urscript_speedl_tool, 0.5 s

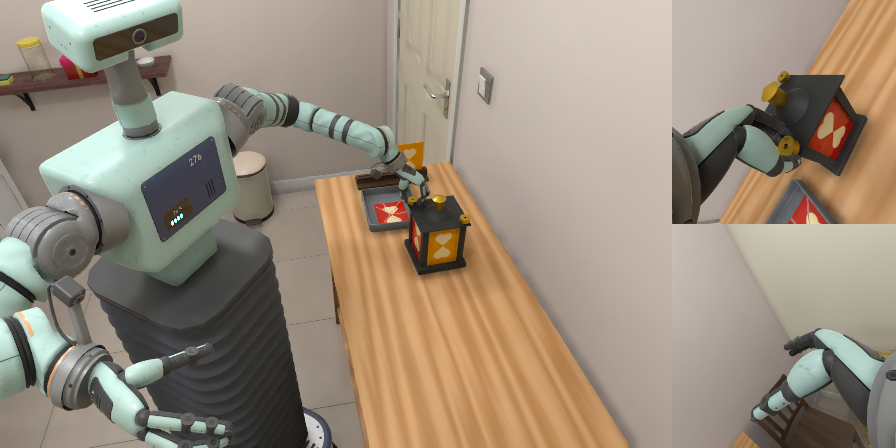R -150 426 271, 90 27 35, 36 -1 -93, 81, tips 13 -10 103, 18 89 104, 3 90 105. L 165 832 1107, -1 100 1, -98 -1 19, 21, tips 12 -23 104, 20 -57 105, 5 -56 105. Base. Camera 1008, -4 63 77, 100 6 0

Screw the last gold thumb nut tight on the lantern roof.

speedl(in_tool([0.000, 0.001, 0.001, 0.00, 0.00, 0.00]), a=5) # right
rq_move(0) # right
set_thumb([0.000, 0.000, 0.000]) # right
set_index([0.000, 0.000, 0.000]) # right
set_middle([0.000, 0.000, 0.000]) # right
speedl(in_tool([-0.002, -0.002, 0.001, 0.00, -0.02, 1.50]), a=5) # left
rq_move(235) # left
set_thumb([0.000, 0.000, 0.000]) # left
set_index([0.000, 0.000, 0.000]) # left
set_middle([0.000, 0.000, 0.000]) # left
set_base([0.000, 0.000, 0.000])
